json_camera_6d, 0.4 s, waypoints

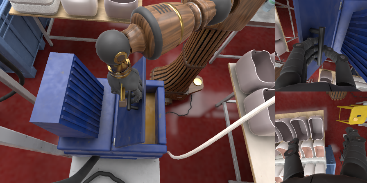R 18 -949 1103, -7 41 91, -3 91 -42, 126, tips 0 -75 145, 23 74 147, 0 74 147, -23 74 147. L -29 10 585, 11 46 88, -99 2 11, 1, tips 0 9 144, 23 -10 147, 0 -9 147, -23 -8 146. Camera 1980, 7 -41 -91
{"right": {"position": [0.018, -0.949, 1.103], "rotation": [0.997, 0.057, 0.051, -0.031, 0.909, -0.416], "gripper": 0.126, "thumb": [0.000, -0.075, 0.145], "index": [0.023, 0.074, 0.147], "middle": [0.000, 0.074, 0.147], "ring": [-0.023, 0.074, 0.147]}, "left": {"position": [-0.029, 0.010, 0.585], "rotation": [-0.036, 0.886, -0.461, -0.994, 0.018, 0.112], "gripper": 0.001, "thumb": [0.000, 0.009, 0.144], "index": [0.023, -0.010, 0.147], "middle": [0.000, -0.009, 0.147], "ring": [-0.023, -0.008, 0.146]}}

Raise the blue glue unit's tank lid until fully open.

{"right": {"position": [0.019, -0.950, 1.103], "rotation": [0.997, 0.057, 0.051, -0.031, 0.909, -0.415], "gripper": 0.126, "thumb": [0.000, -0.075, 0.145], "index": [0.023, 0.074, 0.147], "middle": [0.000, 0.074, 0.147], "ring": [-0.023, 0.074, 0.147]}, "left": {"position": [-0.032, 0.010, 0.586], "rotation": [-0.036, 0.886, -0.462, -0.994, 0.015, 0.107], "gripper": 0.003, "thumb": [0.000, 0.012, 0.144], "index": [0.023, -0.012, 0.147], "middle": [0.000, -0.012, 0.147], "ring": [-0.023, -0.010, 0.147]}}
